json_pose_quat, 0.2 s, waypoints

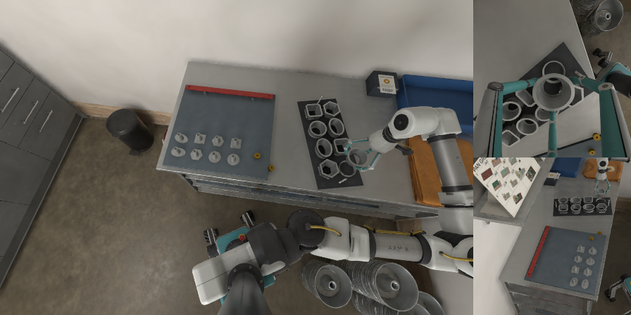R 199 -614 117, 1 0 -100, -6 100 0, 64, tips 0 -36 199, 34 20 199, -34 21 199. Base. Camera 108 -41 913, 34 -13 -93, -39 -92 -1
{"arm": {"position": [0.199, -0.614, 0.117], "rotation": [0.003, -0.031, 1.000, 0.002], "gripper": 0.064, "thumb": [0.000, -0.036, 0.199], "index": [0.034, 0.020, 0.199], "middle": [-0.034, 0.021, 0.199]}, "base": [0.000, 0.000, 0.000]}

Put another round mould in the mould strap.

{"arm": {"position": [0.201, -0.613, 0.118], "rotation": [0.000, -0.031, 1.000, 0.001], "gripper": 0.049, "thumb": [0.000, -0.030, 0.198], "index": [0.020, 0.014, 0.196], "middle": [-0.019, 0.015, 0.196]}, "base": [-0.004, -0.002, -0.010]}
